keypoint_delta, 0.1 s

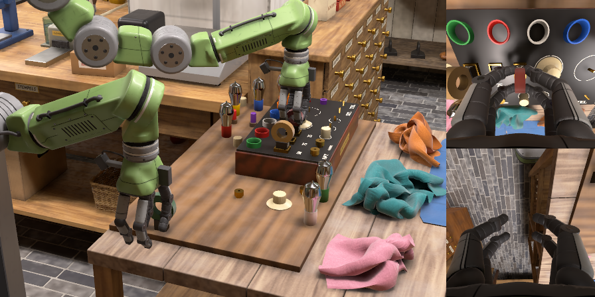R -139 669 1072, 0 100 0, 38 0 93, 40, tips 18 -28 146, 18 28 146, -18 28 146, -18 -28 146. L 176 691 1641, 1 100 0, 38 -1 93, 8, tips 19 11 146, 18 -14 145, -18 -13 145, -18 12 145. Base. Camera 821, 0 43 90, 100 0 0

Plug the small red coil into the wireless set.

R503501501498499496502499504t500500500i500500500m500500500r500500500 L501505500493500491499500506t499462473i500551458m500549459r500453461 B500500500
